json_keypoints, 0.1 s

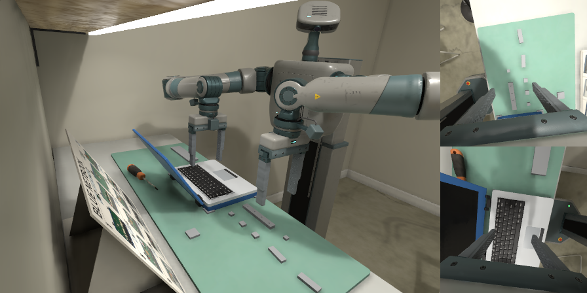R 514 -18 105, 1 0 -100, -100 0 -1, 100. L 496 313 131, 0 0 -100, 100 0 0, 103. Base. Camera 955 699 462, -54 -77 -34, -83 55 6
{"right": {"points": [512.5, -18.8, 225.2, 573.6, -18.6, 105.7, 453.5, -18.3, 104.6]}, "left": {"points": [495.8, 313.2, 251.0, 557.7, 313.0, 131.1, 434.3, 312.6, 130.9]}, "base": [0.0, 0.0, 0.000]}

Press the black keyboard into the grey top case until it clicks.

{"right": {"points": [487.9, -42.6, 264.1, 549.4, -42.7, 144.4, 427.7, -42.3, 143.7]}, "left": {"points": [495.8, 312.9, 251.1, 557.7, 312.9, 131.2, 434.3, 312.5, 131.0]}, "base": [0.0, 0.1, 0.000]}
